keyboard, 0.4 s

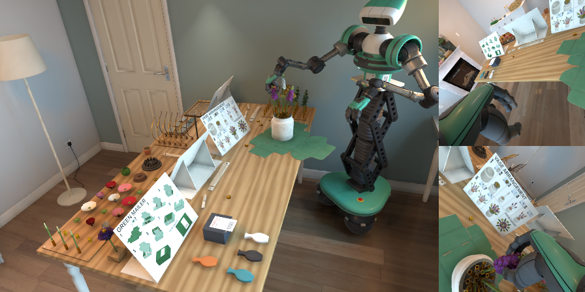R 300 807 2067, 23 97 6, -91 19 37, 22, tips 15 27 124, 24 64 125, 6 66 125, -10 43 56, -22 42 51. L 671 827 1612, 0 100 0, 94 0 35, 28, tips 15 -25 124, 24 -68 126, 6 -69 125, -10 -40 66, -21 -39 60. Base. Camera 1152, -4 50 87, 100 9 0

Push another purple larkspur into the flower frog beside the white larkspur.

R> d1 f1 w1 x13 thumb -2 -20 6 index 1 7 2 middle 0 13 5
